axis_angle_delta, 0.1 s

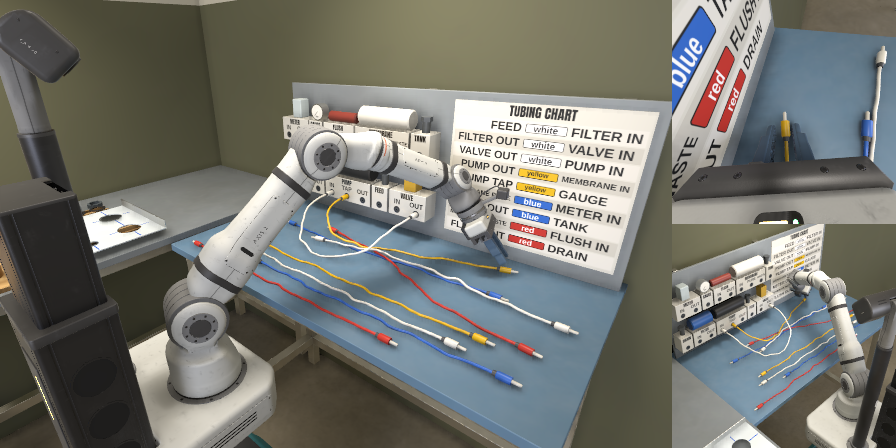R 680 -377 44, 18 -57 -80, -96 -27 -2, 22. Camera -255 -664 531, 68 61 -40, 66 -75 -2

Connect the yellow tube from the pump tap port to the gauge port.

position: 0.0 -0.1 -0.3; rotation: 0.03 0.09 -1.00 0.2
